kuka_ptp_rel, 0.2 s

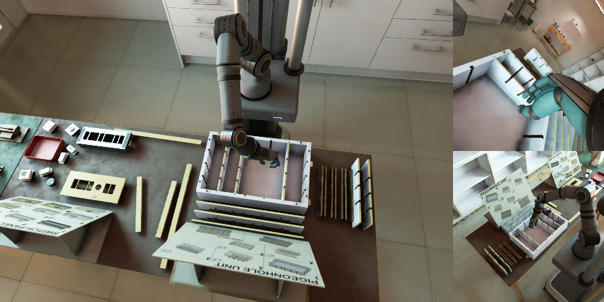R joints 35 25 37 110 29 56 -109, 424 92 132, -1 1 -100, -3 100 1, 14, tips 13 26 104, 17 53 105, 3 53 105. Torso joints 543. Base. Camera 877 96 1079, -45 -15 -88, -17 98 -8

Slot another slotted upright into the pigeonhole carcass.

PTP_REL {A1 -6.60, A2 1.56, A3 0.71, A4 -1.94, A5 -0.90, A6 -4.00, A7 6.62}
GRIP(14.9)
